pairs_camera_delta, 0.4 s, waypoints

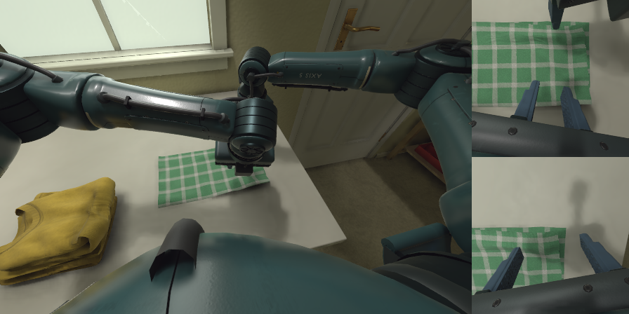R 34 -70 549, -3 57 82, 90 -34 27, 84. L 8 18 449, -8 29 95, 100 4 7, 33. Base. Head -14 48. Camera 1225, 0 -66 -75

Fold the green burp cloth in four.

R: position x=-2 y=+12 z=+14 rotation rx=+1.7 ry=+7.2 rz=+10.7 | L: position x=+56 y=+16 z=+9 rotation rx=+3.7 ry=-4.5 rz=-11.8 | base forward=+0 left=+0 turn_left=+0.0
